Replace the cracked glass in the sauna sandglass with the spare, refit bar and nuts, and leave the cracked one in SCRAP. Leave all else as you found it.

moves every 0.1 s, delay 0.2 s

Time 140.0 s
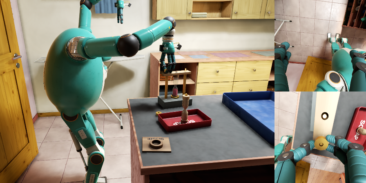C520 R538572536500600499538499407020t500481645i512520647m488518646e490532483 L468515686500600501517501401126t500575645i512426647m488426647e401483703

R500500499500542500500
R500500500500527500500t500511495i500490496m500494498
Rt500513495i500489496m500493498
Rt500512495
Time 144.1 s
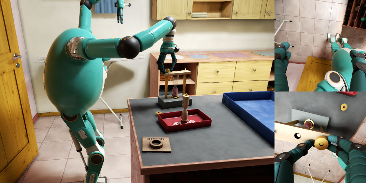C520 R539572536500600500416500446032t500475645i512524646m488524646e490534483 L468515685500600501517501401126t500575645i512426647m488426647e401484703

R500500500500502500500
R501500499500508500500t500505500
R501500499500518500500t500504500i500501500m500496501
R501500500500529500500t500502499i500498499m500499500
R500500500500538500500t500508497i500492498m500495498
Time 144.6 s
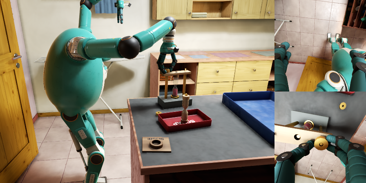C520 R539572536500600500409500458024t500480646i512521647m488520646e490534483 L468515685500600501517501401126t500575645i512426647m488426647e401484703

R500500499500543500500t500509496m500494497
R500500499500545500500t500510496i500491497m500493497
R500499499500545500500t500512496i500490497m500493498
R500499500500545500500t500513495i500489497m500492498
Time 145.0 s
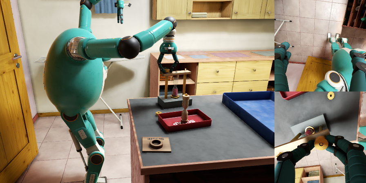C520 R539573536500600500400500508020t500481645i512520646m488518645e490534483 L468515686500600501517501401126t500575645i512426647m488426647e401484703

R499499500500545500500t500515494i500488496m500491497
R499499500500545500500
R499499500500545501500
R500499500500545500500
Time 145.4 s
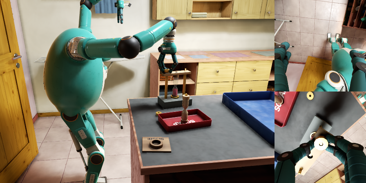C520 R539573535500600500427500568020t500482645i512519646m488517646e490534483 L468515685500600501517501401126t500575645i512426647m488426647e401484703

R499499500500545500500
R499499500500545500500
R499499501500544500500
R499499501500545500500
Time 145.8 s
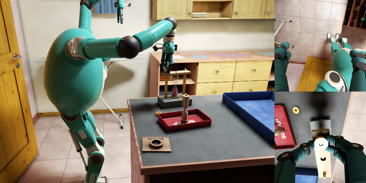C520 R539573535499600500493500600019t500482645i512519646m488517645e490534483 L468515685500600501517501401126t500575645i512426647m488426647e401484703

R500499500500545500500t500515494i500488496m500491497
R500499500500545500500t500516494i500487496
R500499500500545500500
R500499500500546500500t500517493i500486495m500490497
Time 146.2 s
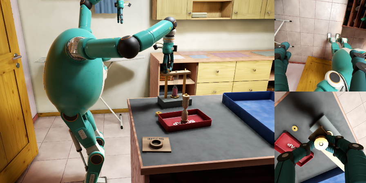C520 R539573535499600500555500583019t500482645i512519646m488517645e490534482 L468515685500600501517501401126t500575645i512426647m488426647e401484703

R500499501500546500500
R500499501500545500500t500516494i500487496m500491497
R500499501499545500500t500515494
R500499501499545500500i500488496
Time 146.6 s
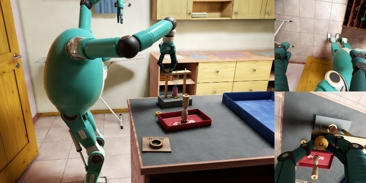C520 R538573535499600501592500539019t500482645i512519646m488517646e490534482 L468515685500600501517501401126t500575645i512426647m488426647e401484703

R501500501500545500500t500514494m500492497
R501499500500545500500
R500499500500545500500t500514495m500493498
R500499501500545500500
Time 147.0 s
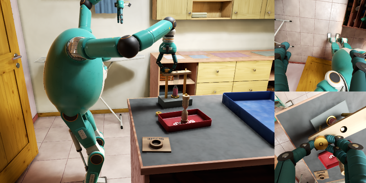C520 R538573536500600500596500473019t500482645i512519646m488517646e490533482 L468515685500600501517501401126t500575645i512426647m488426647e401484703

R500499501500545500500
R500499500500545500500t500513495i500489497
R500499500500545500500
R501499500500545500500i500490497m500494498
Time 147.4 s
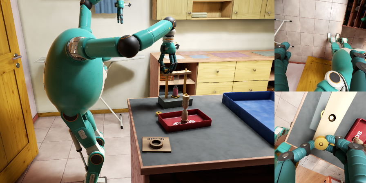C520 R538573536500600500553500415020t500482645i512519646m488517646e490533482 L468515686500600501517501401126t500575645i512426647m488426647e401484703

R501500500500545500500t500512496
R500500500500545500500t500511496
R500499500500541500500
R500499500500526500500i500491497m500495498
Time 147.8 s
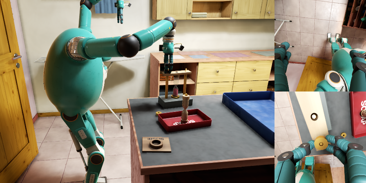C520 R539573536500600500489500401020t500481645i512520647m488517646e490533483 L468515685500600501517501401126t500575645i512426647m488426647e401484703

Rt500511496
R500500499499502500500
R500500500500500500500t500512495
hold
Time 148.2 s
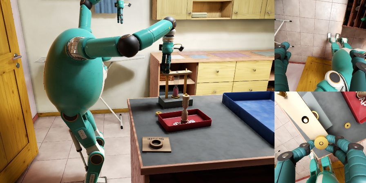C520 R539573536500600500467500406021t500480646i512520647m488517646e490533483 L468515686500600501517501401126t500575645i512426647m488426647e401484703

hold
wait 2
R501500500499499500500t500510497i500491497m500496499
R502500499499498500500t500504499i500497499m500499500e501495502
R502500499499497500500t500499500i500501500m500501500e500494501
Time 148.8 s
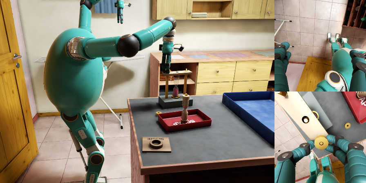C520 R539573536500600501468501405021t500481645i512521647m488517646e490533483 L468515686500600501517501401126t500575645i512426647m488426647e401484703

R501500499500493500500t500498500i500502500m500502500e499494500
R500500500500473500500t500496500i500503500m500503500
R500500500500452500500t500495500i500504500m500504500
R499501501500442500500
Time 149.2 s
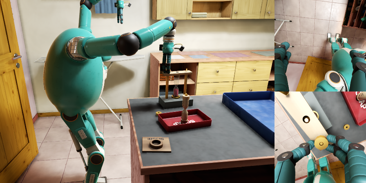C520 R539573536500600500473500404023t500480645i512522647m488518646e490531483 L468515686500600501517501401126t500575645i512426647m488426647e401484703

R499500500500439500500t500498500m500503500
R500500500500439500500i500500499e499500499
R500500500500439500500i500497500
R500499501500439500500i500494499
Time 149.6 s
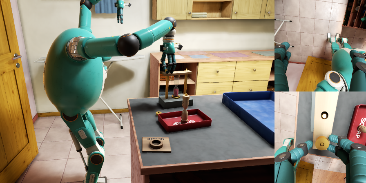C520 R539573536500600500549500413032t500475646i512527647m488522646e490532483 L468515685500600501517501401126t500575645i512426647m488426647e401484703

R499500501500438500500i500496498
R499500500500439500500t500505499i500494498m500498500
R500500499500439500500t500500499i500495499m500501500
R500499500500439500500t500499500i500494500e500500500
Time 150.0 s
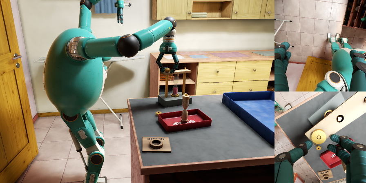C520 R539573536500600500600500495034t500475646i512528647m488523646e490533482 L468515686500600501517501401126t500575645i512426647m488426647e401484703

R500500501500439500500i500494500
R500500500500439500500i500497500e499497500
R501500499499439500500i500501500e499493500
R500500499499440500500
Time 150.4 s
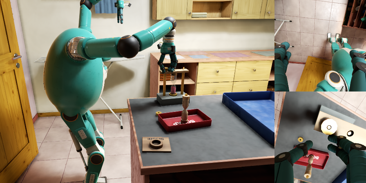C520 R539573536500600500566499575032t500475645i512524647m488524646e490533482 L468515686500600501517501401126t500575645i512426647m488426647e401483703

R500501499500439500500
R500500500500439500500i500499500
R500500500499439500500e501500501
R500500500499439500500
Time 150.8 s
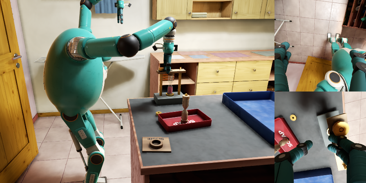C520 R540573535500600501483499599033t500474645i512525647m488524646e490533482 L468515686500600501517501401126t500575645i512426647m488426647e401484704

R500500500500439500500i500499500
R501500501500439500500e501501501
R501500501500439500500i500501500e499493501
R500500501500439500500i500501500
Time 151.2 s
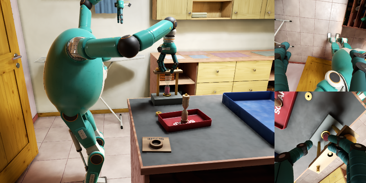C520 R539573535500600500413500549032t500474645i512524647m488524646e490534483 L468515686500600501517501401126t500575645i512426647m488426647e401484704

R500500501500444500500
R500501501500465500500
R500500500500486500500
hold
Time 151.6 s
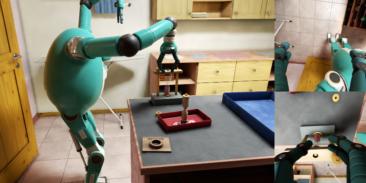C520 R540573536499600500405500468032t500474645i512525647m488524646e490533483 L468515685500600501517501401126t500575645i512426647m488426647e401483703

hold
R500492500t500496500i500503500m500504500
R499483501e500490502
R494478506500495500500t500497500e500485502
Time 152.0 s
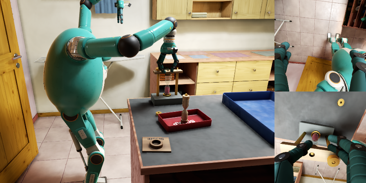C520 R539573536499600500407499463033t500474645i512525647m488524646e490533483 L468515685500600501517501401126t500575645i512426647m488426647e401483703

R487478510500489499500e498482502
R481483516500486500500e498486501
R478486519500486499500
R480496516499488500500
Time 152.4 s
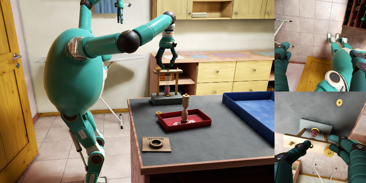C520 R536564539500600500411500454039t500471645i512528647m488528646e489526484 L468515686500600501517501401126t500575645i512426647m488426647e401483703

R487495511500491500500
R493498506
hold
hold
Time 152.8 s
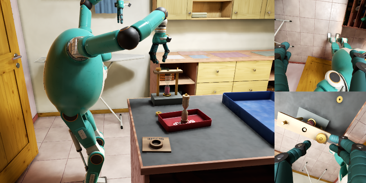C520 R528561545501600500420500440039t500471645i512528647m488528646e490525485 L468515686500600501517501401126t500575645i512426647m488426647e401484704

hold
R501508501500495500500t500502500i500498500m500499500
R502516501500491500500t500509498i500493499m500494499
R502521501500489500500t500503499i500498499m500498500
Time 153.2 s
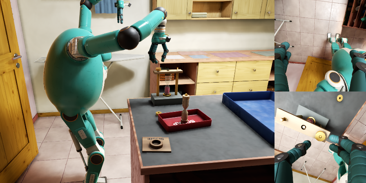C520 R528562545500600500421500438039t500471645i512527647m488528646e490525484 L468515686500600501517501401126t500575645i512426647m488426647e401484704

R501521500500489500500t500510497i500492498m500493498
R501518500500493500500t500498501i500501501m500500501
R500513500i500502501m500501501
R500507500t500495502
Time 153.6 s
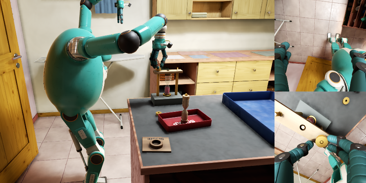C520 R529570545500600500430500428026t500479644i512522645m488523645e490529484 L468515685500600501517501401126t500575645i512426647m488426647e401484704

hold
R500500500
hold
Rt500504500i500496500m500496500
Rt500505500i500495500m500495500
R499500501500503500500t500505500m500495500
R499500501500510500500t500505500i500495500m500498500
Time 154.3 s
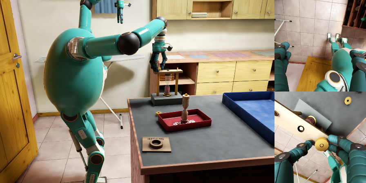C520 R529572545500600500431500428032t500475646i512524647m488524647e490530483 L468515685500600501517501401126t500575645i512426647m488426647e401484704

R500500500500517500500t500504500i500495500m500501500
R500500500500524500500t500507497i500495498m500494498
R500500500500527500500t500516493i500489495m500485495
R500500500500528500500t500517492i500488495m500484494
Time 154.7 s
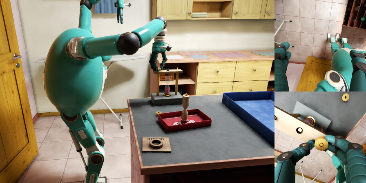C520 R528572545500600500419500442022t500481646i512519647m488522647e490530483 L468515685500600501517501401126t500575645i512426647m488426647e401484704

R500499500500529500500t500513494i500490496m500487496
R500499500500535500500t500514494i500489496m500487496
R499499500500541500500
R499499500500545499500t500515494
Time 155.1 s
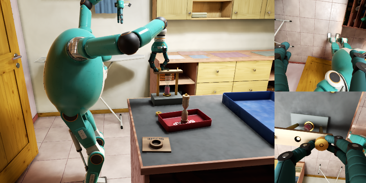C520 R528573545500600500402500481019t500482645i512518646m488520646e490530483 L468515685500600501517501401126t500575645i512426647m488426647e401484704

R499499500500546499500
R499499500500545500500
R499499500500545500500
R499499500500545500500
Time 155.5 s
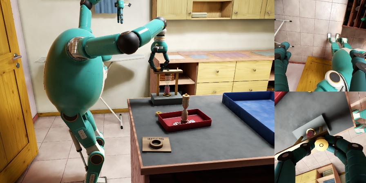C520 R528573545500600499411500545019t500482645i512518646m488520646e490529483 L468515685500600501517501401126t500575645i512426647m488426647e401484704

R499499500500545500500
R499499500500545500500
R500499500500545500500
R500499501500546500500
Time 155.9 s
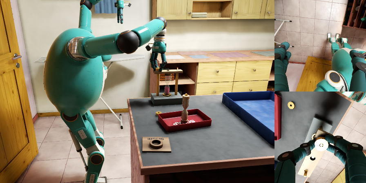C520 R528573545500600499450500587019t500482645i512518646m488520646e489529483 L468515685500600501517501401126t500575645i512426647m488426647e401484704

R500499501500545500500
R499499501500545499500
R499499501500545499500
R500499501500545500500
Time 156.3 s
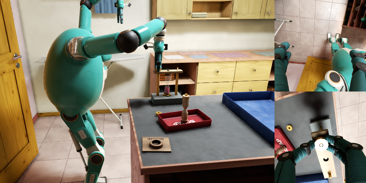C520 R528573545499600500522501597019t500482645i512518646m488520646e489528483 L468515685500600501517501401126t500575645i512426647m488426647e401484704

R500499501501545500500
R500499500500539500500
R500499500500533500500
R500499500500529500500t500516493i500488496m500486495
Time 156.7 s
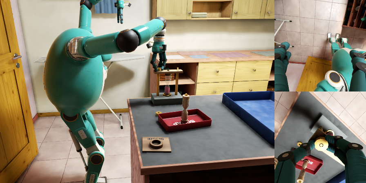C520 R527573545500600500577500564019t500482645i512518646m488520646e489527483 L468515685500600501517501401126t500575645i512426647m488426647e401484704

R500499500500528500500t500518492i500487495m500484494
R500499500500522500500t500520491i500485495m500483494
R500500500500491500500
hold
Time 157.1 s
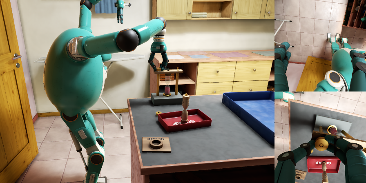C520 R527573546500600500595500531019t500482645i512517646m488519646e489527483 L468515686500600501517501401126t500575645i512426647m488426647e401484704

hold
hold
hold
R500499500t500511496i500491497m500491497
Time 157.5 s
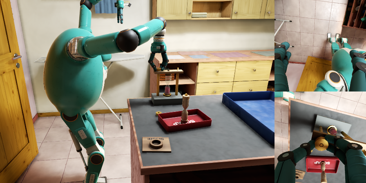C520 R527573545500600500592500538018t500482645i512517646m488519646e489527483 L468515685500600501517501401126t500575645i512426647m488426647e401484704

Rt500501500i500499500m500499500
Rt500499500i500501500m500501500
R500497500t500498500i500503500m500502500
R500491500t500497500i500504500m500503500
R500483498t500493500i500507500m500507500
R499478491500499500500t500492500i500507500m500507500
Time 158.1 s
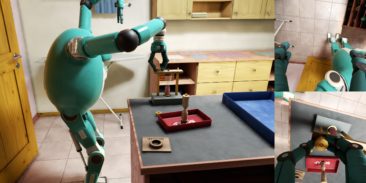C520 R527572545500600500592500538023t500480645i512519646m488521647e489527483 L468515685500600501517501401126t500575645i512426647m488426647e401484704

R498477482m500504500
R497488468500499500500i500503500
R496502456500499500500
R496514452500498500500
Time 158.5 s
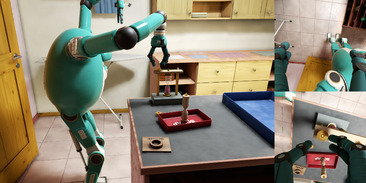C520 R527563540500600500592500539038t500472645i512527646m488528647e485524479 L468515686500600501517501401126t500575645i512426647m488426647e401484704

R496520454500498500500
R497526458
R497531462499498500500
R498538467
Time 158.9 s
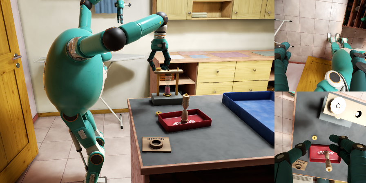C520 R526568522500600500591500541039t500471645i512528646m488528647e475524470 L468515685500600501517501401126t500575645i512426647m488426647e401484704

R498542473500498500500
R499545480e489503494
R499547485500499500500
R500545491500498500500
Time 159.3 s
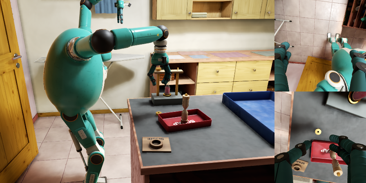C520 R526586507500600500590500544039t500471645i512528646m488528647e464526464 L468515685500600501517501401126t500575645i512426647m488426647e401484704

R500543495
R501532499
R500521500
R500510500
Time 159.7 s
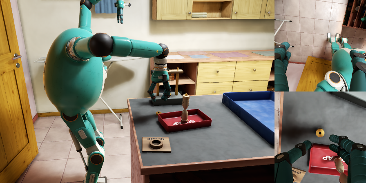C520 R526603504499600500589501546039t500471645i512528646m488528647e465530463 L468515685500600501517501401126t500575645i512426647m488426647e401484703

R500503500
R500500500
hold
R500501500t500503500i500497500m500497500
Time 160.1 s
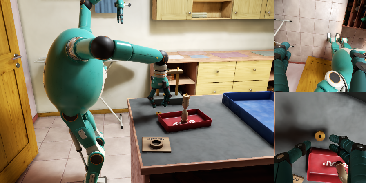C520 R526609504499600500589500546039t500471645i512528646m488528647e466532463 L468515685500600501517501401126t500575645i512426647m488426647e401484703

R499507500t500505499i500497499m500496499
R498515500t500502500i500498500m500498500
R497520500t500505499i500496499m500496499
R498520500t500499501i500500501m500500501
R499518500499499500500
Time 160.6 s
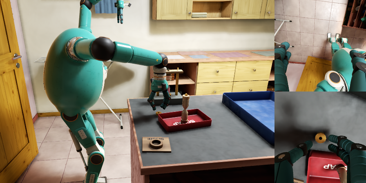C520 R525614504499600500589500546032t500475645i512525646m488525646e466534463 L468515685500600501517501401126t500575645i512426647m488426647e401484703

R500513500
R500507499t500499500
hold
R500500500
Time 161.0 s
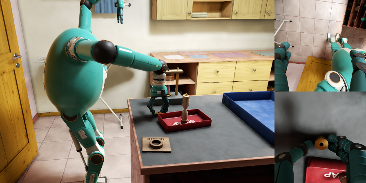C520 R525620503499600500589501546034t500474646i512525647m488525647e467536464 L468515686500600501517501401126t500575645i512426647m488426647e401484703

hold
Rt500504500i500495500m500495500
Rt500505500i500494500m500494500
Rt500505500i500494500m500494500
Rt500505500i500495500m500495500
Rt500506498i500495498m500494498
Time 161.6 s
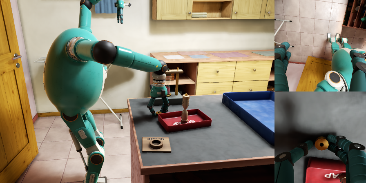C520 R525620503499600500589501546028t500477646i512522647m488522647e467536464 L468515685500600501517501401126t500575645i512426647m488426647e401484703

Rt500512495i500491496m500489496
R500498500t500515494i500489496m500487495
R500491500500498500500t500513495i500491497m500489496
R500481501500492500500t500514495i500490497m500487496
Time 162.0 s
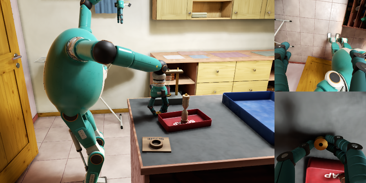C520 R525620503499600500589501546020t500480645i512518646m488519647e467536464 L468515685500600501517501401126t500575645i512426647m488426647e401484703

R501468501500478500500
R501458503500464500500
R504449507500453500500
R507446512500447501500e505486505
